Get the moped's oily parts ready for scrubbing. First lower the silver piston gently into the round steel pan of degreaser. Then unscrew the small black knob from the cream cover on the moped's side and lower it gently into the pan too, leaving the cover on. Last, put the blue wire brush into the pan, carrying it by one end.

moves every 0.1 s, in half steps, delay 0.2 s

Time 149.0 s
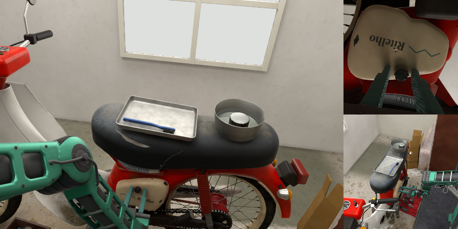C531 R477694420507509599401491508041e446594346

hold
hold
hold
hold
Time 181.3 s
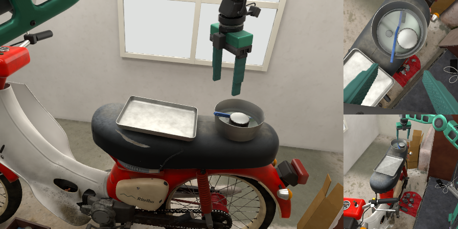C531 R545581425511599509543504410089e478491338

hold
hold
hold
hold
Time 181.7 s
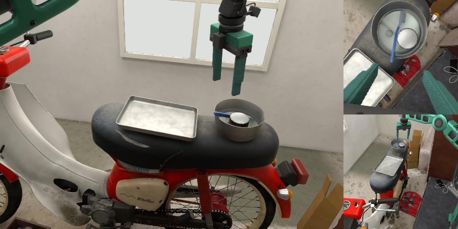C531 R545581425511599509543504410089e478491338

done
